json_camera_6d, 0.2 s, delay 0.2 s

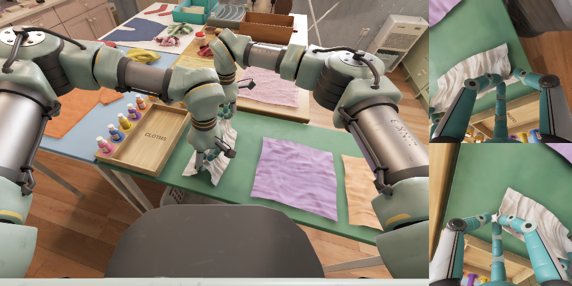R 32 -100 665, 1 59 81, -30 77 -56, 13, tips 0 -26 147, 10 0 145, -5 -5 146. L -24 44 552, 0 62 79, -30 75 -59, 18, tips 0 34 147, 8 -3 146, -8 -3 146. Base. Head 0 52. Camera 554, 0 -62 -79
{"right": {"position": [0.032, -0.100, 0.665], "rotation": [0.955, 0.236, -0.180, -0.297, 0.771, -0.563], "gripper": 0.013, "thumb": [0.000, -0.026, 0.147], "index": [0.010, 0.000, 0.145], "middle": [-0.005, -0.005, 0.146]}, "left": {"position": [-0.024, 0.044, 0.552], "rotation": [0.955, 0.232, -0.186, -0.297, 0.753, -0.588], "gripper": 0.018, "thumb": [0.000, 0.034, 0.147], "index": [0.008, -0.003, 0.146], "middle": [-0.008, -0.003, 0.146]}, "base": [0.000, 0.000, 0.000], "head": [0.001, 0.900]}

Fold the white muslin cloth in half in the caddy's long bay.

{"right": {"position": [0.033, -0.122, 0.639], "rotation": [0.955, 0.236, -0.181, -0.297, 0.771, -0.564], "gripper": 0.015, "thumb": [0.000, -0.026, 0.147], "index": [-0.005, -0.003, 0.138], "middle": [0.013, -0.008, 0.136]}, "left": {"position": [-0.024, 0.024, 0.525], "rotation": [0.955, 0.231, -0.187, -0.297, 0.752, -0.588], "gripper": 0.003, "thumb": [0.000, 0.034, 0.147], "index": [0.004, -0.002, 0.144], "middle": [-0.004, -0.003, 0.144]}, "base": [0.000, 0.000, 0.000], "head": [0.000, 0.900]}
